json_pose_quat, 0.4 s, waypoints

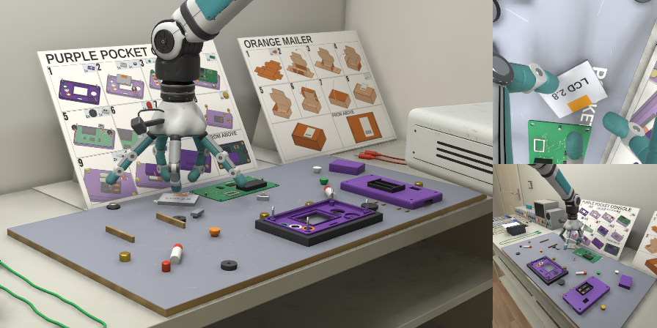R 618 343 46, -1 0 -100, 88 -47 0, 58, tips 0 -37 139, 113 -36 129, 22 30 138, -22 30 138, -113 -36 129. Base. Camera -617 859 424, 86 -45 -25, -46 -89 2
{"arm": {"position": [0.618, 0.343, 0.046], "rotation": [0.000, -0.858, -0.514, 0.004], "gripper": 0.058, "thumb": [0.000, -0.037, 0.139], "index": [0.113, -0.036, 0.129], "middle": [0.022, 0.030, 0.138], "ring": [-0.022, 0.030, 0.138], "little": [-0.113, -0.036, 0.129]}, "base": [0.000, 0.000, 0.000]}

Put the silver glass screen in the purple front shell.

{"arm": {"position": [0.618, 0.343, 0.032], "rotation": [0.000, -0.884, -0.467, 0.001], "gripper": 0.059, "index": [0.112, -0.036, 0.129], "middle": [0.022, 0.030, 0.139], "ring": [-0.022, 0.030, 0.139], "little": [-0.112, -0.036, 0.129]}}
